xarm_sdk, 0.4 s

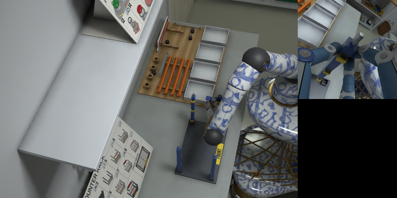R 340 163 269, 2 -92 -39, -100 -3 1, 9, tips 0 -19 147, 7 7 143, -7 7 143. Base. Camera 287 1074 1684, 21 -50 -84, -96 -28 -8
arm.set_servo_cartesian([340.5, 162.9, 269.1, 178.7, -66.7, -87.0])
arm.set_gripper_position(57)
arm.move_thumb(0.0, -19.0, 146.7)
arm.move_index(7.0, 6.6, 143.0)
arm.move_middle(-6.7, 6.9, 142.8)
base.move(0.0, 0.0, 0.0)

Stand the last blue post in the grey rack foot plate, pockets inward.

arm.set_servo_cartesian([318.0, 163.2, 265.3, 180.2, -66.6, -87.3])
arm.set_gripper_position(0)
arm.move_thumb(0.0, 7.5, 131.2)
arm.move_index(4.9, -10.4, 136.9)
arm.move_middle(-4.7, -11.0, 136.5)
base.move(0.1, 0.0, 0.0)
